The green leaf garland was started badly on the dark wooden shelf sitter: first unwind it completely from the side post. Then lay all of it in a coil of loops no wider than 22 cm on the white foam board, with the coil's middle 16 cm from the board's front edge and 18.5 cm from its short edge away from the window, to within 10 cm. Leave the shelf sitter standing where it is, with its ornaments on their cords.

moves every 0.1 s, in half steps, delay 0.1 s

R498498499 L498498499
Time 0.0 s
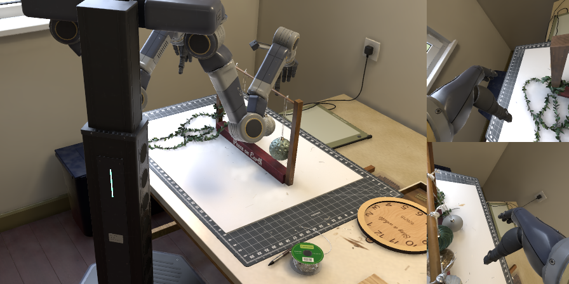C531 R564696680500600500521500598096t515488623i521606624m504606625r487607622l472604602e532700610 L480694716500600500479500402096t515512623i521394624m504394625r487393622l472396602e438696646

R496494499 L496494499
R496482499e500482500 L496482499e500484500
R498464499e498466499 L499466497e498466499
R499452497e502456501 L499454497e502456501
R497446497e510454502 L496448499e507454503
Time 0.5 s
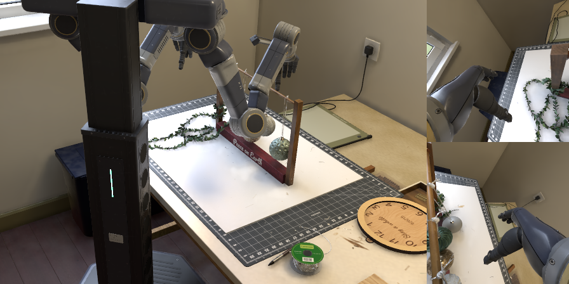C531 R564691680500600500521500598096t515488623i521606624m504606625r487607622l472604602e532696610 L480689715500600500479500402096t515512623i521394624m504394625r487393622l472396602e439692646

R496452499e506456500 L496452499e506456502
R498458499e500460500 L498458499e500460500
R499458497e500460500 L498460499e500460500
R499460497e498460499 L496460499e500460500
R496464499e494462498 L497464497e496462499
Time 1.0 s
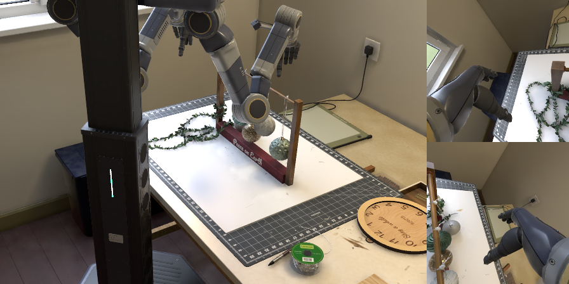C531 R564678680500600500521500598096t515488623i521606624m504606625r487607622l472604602e533684611 L480676716500600500479500402096t515512623i521394624m504394625r487393622l472396602e440680647

R496472499e487468499 L497474497e491466496
L498488499
hold
hold
hold
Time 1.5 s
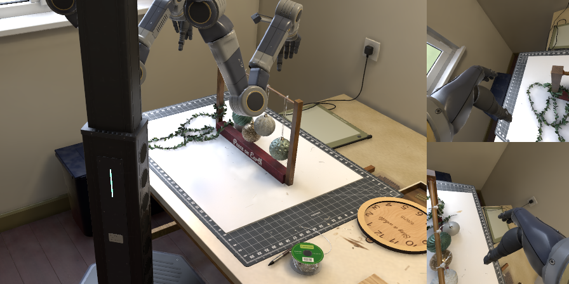C531 R564674680500600500521500598096t515488623i521606624m504606625r487607622l472604602e531678611 L480672716500600500479500402096t515512623i521394624m504394625r487393622l472396602e438674646

hold
Rt500504501i500496501m500496500r500496500l500497502 L508524501500512500500t500496501i500504501m500504500r500504500l500503502
Rt500512501i500488501m500488500r500488500l500491505 L521552506500524500500t500489501i500512501m500512500r500512500l500509505
Rt500511501i500488501m500488500r500488500 L529566509501528498500i500512501m500512500r500512500
Rt500513500i500488500m500488500r500488500l501491504 L532570511501530498500t500487500i500512500m500512500r500512500l501509504
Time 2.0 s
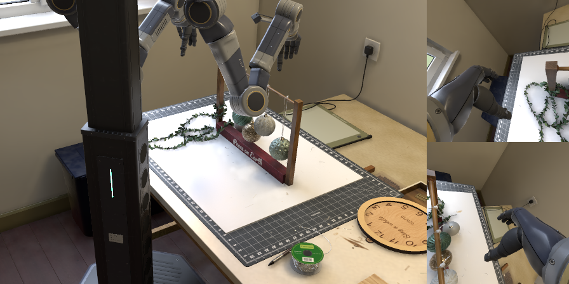C531 R564674680500600500521500598087t515496624i521597626m504599625r488599622l472599605e532678611 L484680717499600500468500405088t515505624i521403626m504401625r488401622l472401605e435676646

Rt500512500i500489500m500488500r500488500l501491503 L534574511501532498500t500488500i500511500m500512500r500512500l501510503
Rt500512500i500489500m500488500r500488500l501491502 L534574511501532498500t500487500i500511500m500512500r500512500l501509502
Rt500506500i500491500m500489500r500490500l500492501 L532574511501532498500t500486500i500511500m500512500r500512500l500513501
Rt500505500i500496500m500495500r500495500l500494500 L532576511501534498500t500488500i500511500m500512500r500512500l500513500
Rt500504500i500497500m500497500r500497500l500496500 L534580511499534497500t500490500i500510500m500511500r500511500l500511500e496502509
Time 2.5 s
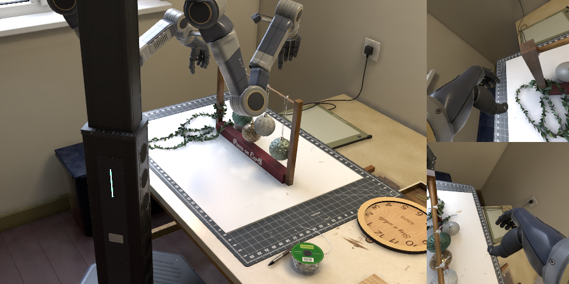C531 R564674680500600500521500598055t515511624i521581626m504581625r488582622l473585609e532678611 L494701720500600500440500420052t515486624i521420626m504419625r488419622l473418609e428680648

Rt500509499i500495499m500498499 L533582513499532497500t500497500i500503500m500501500r500506500l500505500e502498512
Rt500502500i500499500m500499500 L532584512499530497500t501484497i500509498m500504499r500503500l500502500e504496517
Rt500508499i500495499m500497499 L532586511499528497500t500501500i500502500m500501500
Rt500497500i500502500m500500501 L532586511498528495500t501488497i500509498m500506499
L530580510498528495500t499505501i500498501m500501500
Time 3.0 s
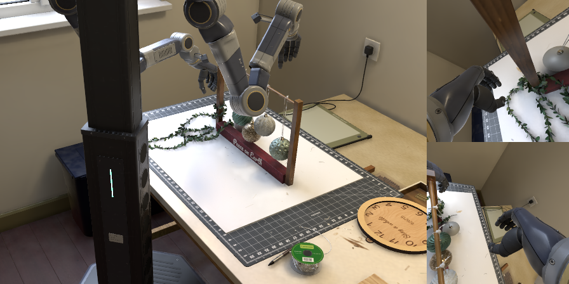C531 R564674680500600500521500598046t515517624i521578625m504579625r488580622l473582609e532678611 L502722723500600498421499438029t516473623i521431625m504427625r488428622l473426609e429679653

L524568510499524497500
L519550507499518497500
L509524504
L502504501501504498500
hold
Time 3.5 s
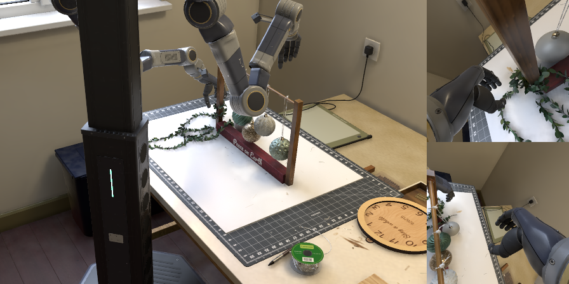C531 R564674680500600500521500598050t515514624i521579625m504579626r488580622l473582609e532678611 L509739726502600495411500454034t515477624i521429626m504429625r488428622l473426609e433676661

L497498497
hold
hold
R496498499
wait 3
R496496499
hold
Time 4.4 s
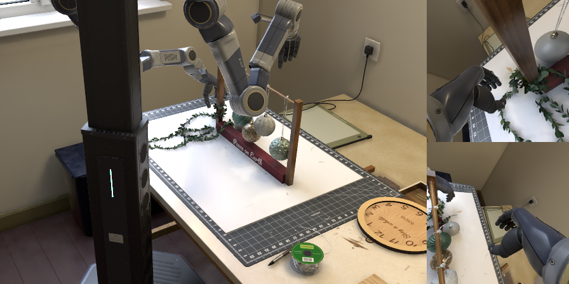C531 R563674680500600500521500598050t515514624i521579625m504579626r488580622l473582609e532678611 L509739725502600495411500455034t515477624i521429626m504428625r488428622l473426609e433676661

R497496503501500498500
R497494507501498496500
R498492510501498496500e505500510
R497490512501498496500e504500517
R495488517504498495500e504500517
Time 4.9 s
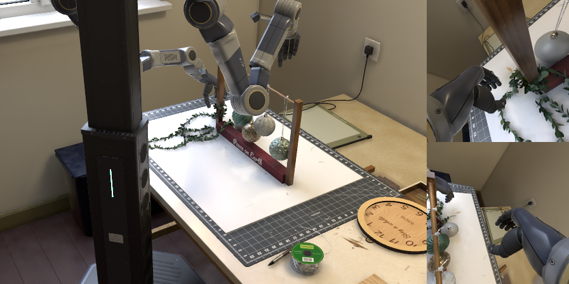C531 R563673682502600501520499598050t515514624i521579625m504579626r488580622l473582609e532678612 L509739725502600495411500455034t515477624i521429626m504428625r488428622l473426609e433676661

R494484521505498493500e505500519
R493482523505498493500e506500524
R492482527505496493500e507500526
R491480529506496491500e506498528
R489478532506496491500e505498532
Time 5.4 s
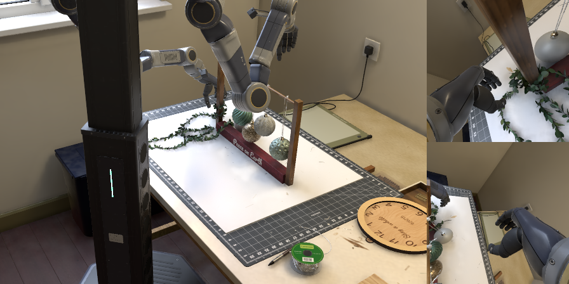C531 R563669688507600504517494598050t515514624i521579625m504579626r488580622l473582609e534678618 L509739726502600495411500455034t515477624i521429626m504428625r488428622l473426609e433676661

R486476535507496492500e503498536
R483474538508494490500e502500538
R480470539510494491500e500500539
R477470542510496491500e496498542
R474468544510496491500e493498545
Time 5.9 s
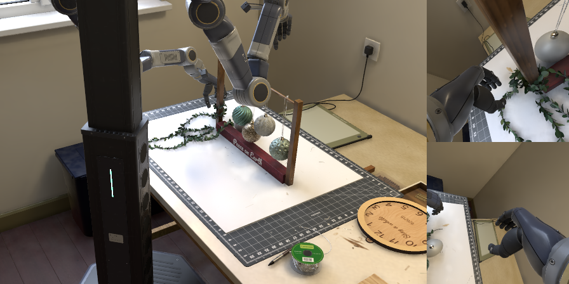C531 R560663698514598511512488598050t515514624i521579625m504579626r488580622l473582609e535678627 L509739726502600495411500455034t515477624i521429626m504428625r488428622l473426609e433676661

R472466545512494492500e490500548
R468466543513494494500e487500549
R463466544513494494500e483500547
R459466544513494494500e476498549
R453466542514494497500e472498549
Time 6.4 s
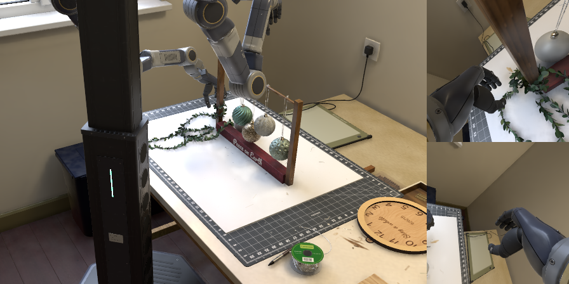C531 R552653713520595523506475597050t515514624i521579625m504579626r488580622l473582609e532677640 L509739726502600495411500455034t515477624i521429626m504428625r488428622l473426609e433676661

R450466540514494497500e468498548
R449466538513494499500e465498546
R446466534513494501500e459498544
R442470533513494501500e453498542
R441472530514494503500e449498538
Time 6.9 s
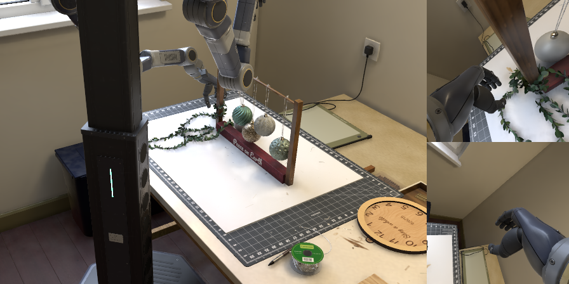C531 R539644725520591536500463593050t515514624i521579625m504579626r488580622l473582609e523677654 L509739725502600495411500455034t515477624i521429626m504428625r488428622l473426609e433676661

R438474527513494505500e446498534
R437476524511496504500e441496528
R434480519509496506500e439496523
R434482515508494507500e436496520
R435486513508496507500e434496515
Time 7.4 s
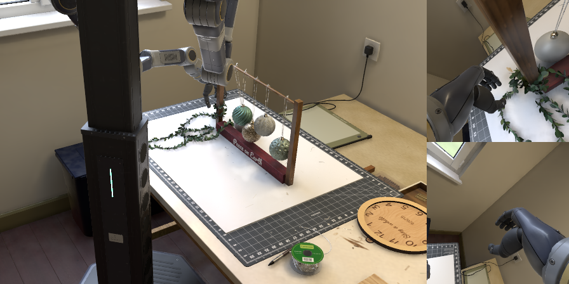C531 R522637733514588546497454589050t515514624i521579625m504579626r488580622l473582609e507676663 L509739725502600495411500455034t515477624i521429626m504428625r488428622l473426609e433676661

R441488513507500509500e434496508
R452490513507506514500e434494504
R466492515506514517500e432494499
R479496515505522519500e431492494
R486500514505526519500e433492489
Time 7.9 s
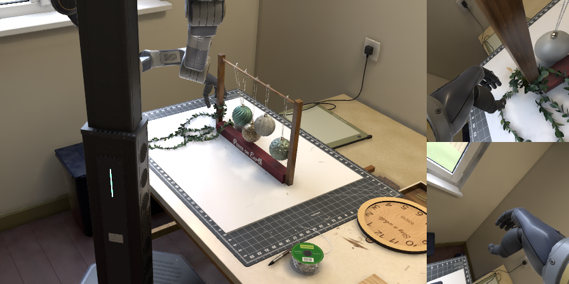C531 R508635738505585552507448585050t515514624i521579625m504579626r488580622l473582609e488675665 L509739725502600495411500455034t515477624i521429626m504428625r488428622l473426609e433676661

R487506512505526519500e435492485
R486510507503524519500e435492479
R485516505501522513500e439490474
R483520500500522511500e443490469
R480524496498520510500e447492466
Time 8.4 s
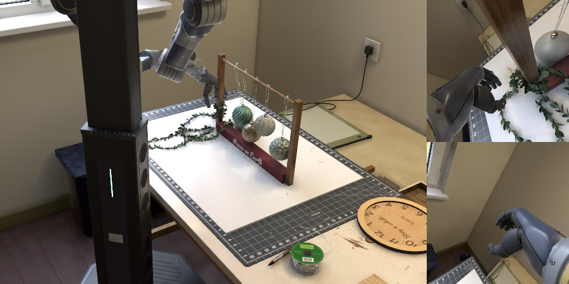C531 R505637741503584554535449578050t515514624i521579625m504579626r488580622l473582609e470672660 L509739726502600495411500455034t515477624i521429626m504428625r488428622l473426609e433676661

R479526494497518507500e451490466
R480526492497516503500e455490463
R481526488496514500500e460490460
R480526486496512500500e464490460
R483528483496512500500e466490461
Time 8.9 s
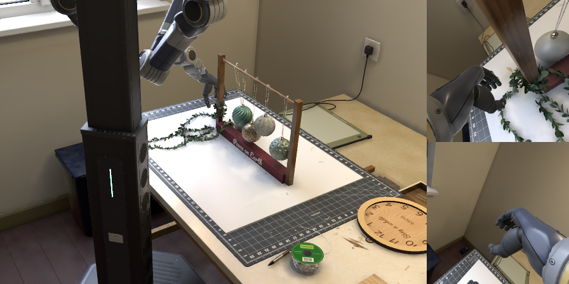C531 R500645740507586551551453572050t515514624i521579625m504579626r488580622l473582609e457670649 L509739726502600495411500455034t515477624i521429626m504428625r488428622l473426609e433676661

R492530476492514499500e465486465
R510532463487518499500e463480468
R529534449482524502500e465474475
R539536438479526505500e465472484
R544536433478526506500e467470491
